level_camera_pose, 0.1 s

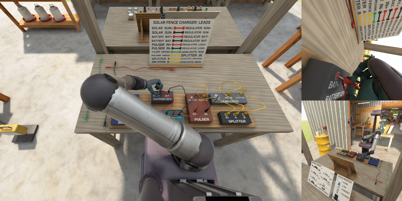R 68 692 425, 69 61 -39, 47 4 88, 0, tips 18 36 106, 19 57 108, 7 45 63, -10 43 56, -22 42 51. Base. Head 0 62. Camera 1642, 0 88 47, 100 0 0
R517673356569561461547504588000t500500500i500500500m500500500r500500500l500500500 B500500500 E500500

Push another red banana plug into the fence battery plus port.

R517673356568561461547504588000t504521486i505479483r500500499
